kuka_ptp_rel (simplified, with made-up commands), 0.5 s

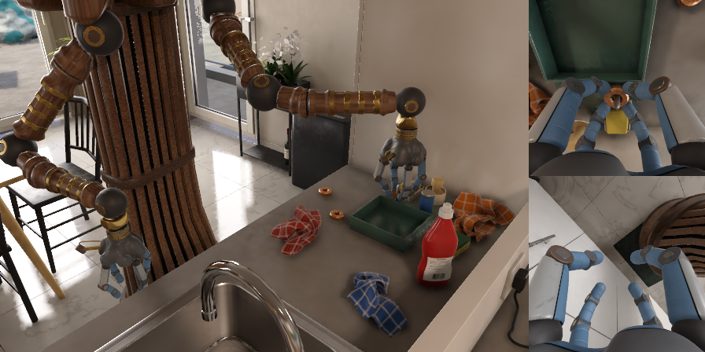R joints -40 -47 43 125 30 -87 -84, 278 -436 779, 0 0 -100, 0 100 0, 70, tips 0 -45 179, 45 0 179, 0 45 179, -45 0 179. L joints -36 64 74 67 -60 -93 12, 820 190 977, 0 0 -100, -78 -63 0, 36, tips 0 27 178, 29 0 178, 1 -28 179, -28 -1 178. Torso joints 472. Base. Camera 1223 -991 1686, -54 69 -48, 80 60 -3

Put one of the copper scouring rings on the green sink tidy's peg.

R: GRIP(70.0)
L: PTP_REL {A1 -0.06, A2 -0.09, A3 0.04, A4 0.07, A5 0.06, A6 0.04, A7 -0.02}
L: GRIP(41.1)
L: SET_thumb({thumb_x 0.0, thumb_y 11.5, thumb_z 4.0})
L: SET_index({index_x 11.3, index_y 0.0, index_z 3.8})
L: SET_middle({middle_x -0.3, middle_y -14.9, middle_z 6.2})
L: SET_ring({ring_x -13.0, ring_y 0.6, ring_z 5.2})
